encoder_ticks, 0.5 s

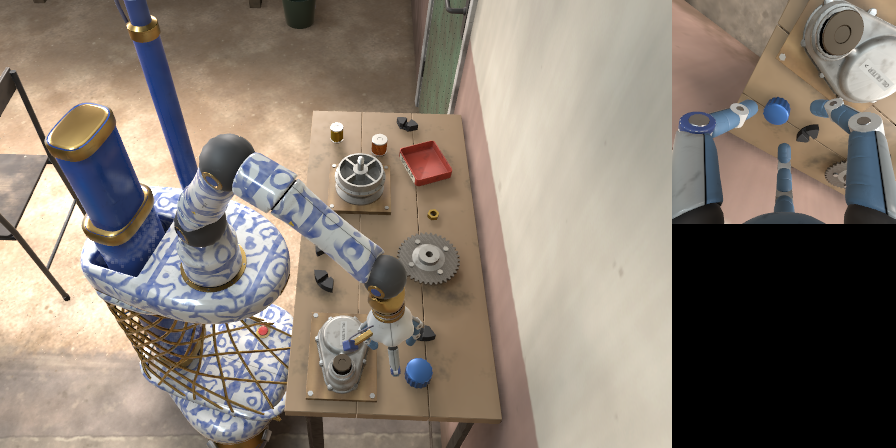R joints 26 22 14 98 -7 52 -121, 539 -124 130, 15 -4 -99, -36 93 -9, 68, tips 0 -42 146, 36 21 146, -36 21 146. Torso joints 462. Base. Camera 590 -625 1202, -20 57 -80, 95 32 0
2339,2294,2208,3160,1968,2644,676,68,0,-42,146,36,21,146,-36,21,146,462,0,0,2048

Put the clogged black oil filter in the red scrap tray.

2412,2213,2183,3257,2010,2706,639,68,0,-42,146,36,21,146,-36,21,146,462,0,0,2048
